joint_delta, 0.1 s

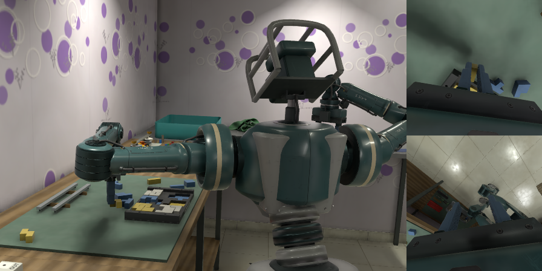R joints 115 64 -80 117 -64 113 -69, 341 -271 221, -1 0 -100, -78 -62 0, 57. L joints 83 113 -78 124 95 -92 107, 247 484 64, 1 0 -100, 99 10 1, 13. Torso joints 262. Base. Camera -1118 485 499, 96 -20 -17, -20 -98 3

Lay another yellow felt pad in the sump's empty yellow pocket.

R498502499502498498499500 L533462490537506476404498 T502 B500500500
